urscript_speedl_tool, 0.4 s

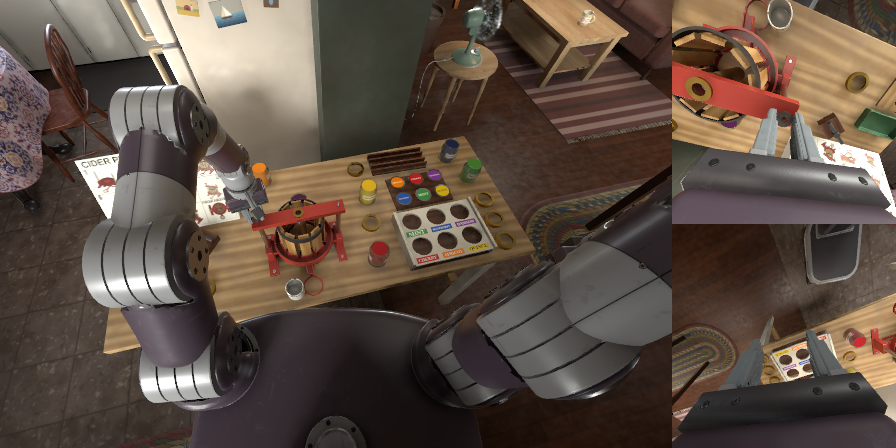R 432 588 204, -1 100 0, -100 -1 -1, 60. L -224 709 436, 0 100 0, -93 0 -36, 22. Base. Camera 967, 0 87 50, 100 0 0

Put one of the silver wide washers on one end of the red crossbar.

speedl(in_tool([0.000, 0.000, 0.000, 0.00, 0.00, 0.00]), a=5) # right
rq_move(92) # right
speedl(in_tool([0.000, -0.001, 0.012, 0.00, 0.00, 0.00]), a=5) # left
rq_move(254) # left
set_base([0.000, 0.000, 0.000])
